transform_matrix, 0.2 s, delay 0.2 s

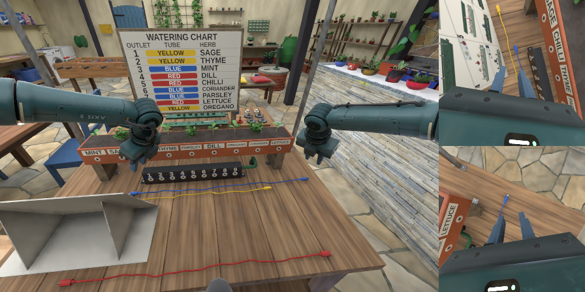R 595 -341 186, 27 -33 -91, -75 -67 2, 30. L 532 258 216, 15 41 -90, 92 -39 -2, 27. Base. Head 0 35. Camera 117 0 581, 82 0 -58, 0 -100 0
right matrix: 0.610 -0.746 0.268 0.595 -0.669 -0.666 -0.330 -0.341 0.424 0.022 -0.905 0.186; gripper: 0.030
left matrix: 0.355 0.923 0.151 0.532 0.827 -0.385 0.409 0.258 0.435 -0.020 -0.900 0.216; gripper: 0.027
base: 0.000 0.000 0.000
head: -0.002 0.618

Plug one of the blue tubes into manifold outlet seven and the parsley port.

right matrix: 0.477 -0.841 0.256 0.646 -0.732 -0.542 -0.414 -0.367 0.486 0.010 -0.874 0.123
left matrix: 0.147 0.986 0.075 0.570 0.859 -0.165 0.484 0.319 0.490 -0.006 -0.872 0.129
